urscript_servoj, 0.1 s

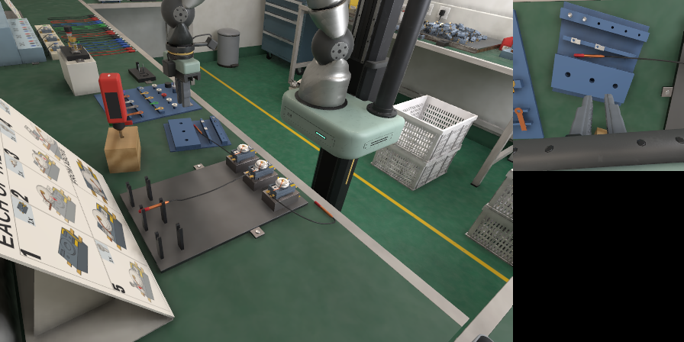R joints 25 21 7 121 -4 38 -19, 441 -133 119, 0 0 -100, -7 100 0, 15. Torso joints 464. Base. Camera 772 632 503, -50 -63 -60, -82 57 8
servoj([0.4317, 0.3745, 0.1271, 2.1148, -0.0702, 0.6589, -0.3285])
rq_move(219)
set_torso([0.464])
set_base([0.000, 0.000, 0.0000])

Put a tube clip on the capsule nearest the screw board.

servoj([0.4099, 0.3771, 0.0861, 2.2102, -0.0528, 0.5580, -0.2081])
